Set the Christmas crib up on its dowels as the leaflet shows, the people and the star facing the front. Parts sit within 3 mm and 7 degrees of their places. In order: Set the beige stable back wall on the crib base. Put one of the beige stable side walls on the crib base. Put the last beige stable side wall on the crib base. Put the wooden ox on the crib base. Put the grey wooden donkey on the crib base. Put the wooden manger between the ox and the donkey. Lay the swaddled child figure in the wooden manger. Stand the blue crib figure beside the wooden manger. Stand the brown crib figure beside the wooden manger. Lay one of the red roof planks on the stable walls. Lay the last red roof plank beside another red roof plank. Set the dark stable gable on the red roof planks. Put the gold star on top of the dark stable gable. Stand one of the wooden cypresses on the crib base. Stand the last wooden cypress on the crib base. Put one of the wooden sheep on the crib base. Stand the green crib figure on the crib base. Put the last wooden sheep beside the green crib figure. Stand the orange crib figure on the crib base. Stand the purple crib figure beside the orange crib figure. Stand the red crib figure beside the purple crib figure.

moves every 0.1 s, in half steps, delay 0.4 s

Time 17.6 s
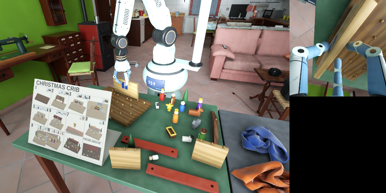C533 R466606461502600507446507416042t500471647i525514646m475514647e494464473

R579472402
R583482397498496496500
R584488395497496495500
R582492394497496495500
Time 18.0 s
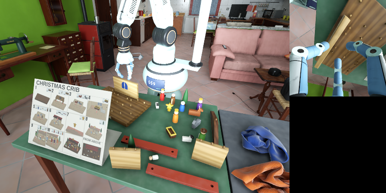C533 R474593452502600507447508415042t500471647i525514646m475515647e508457478

R585496391498496496500
R586500389497496495500
R586502389495494496500
R585502391497494495500
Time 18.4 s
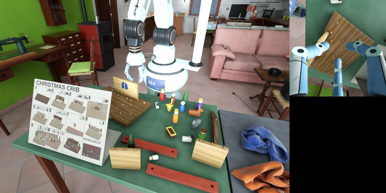C533 R491588431504600507450508414042t500471647i525514646m475515647e514457473

R582506391497496495500
R582508391497496495500
R585510391495496496500
R585512391497496497500
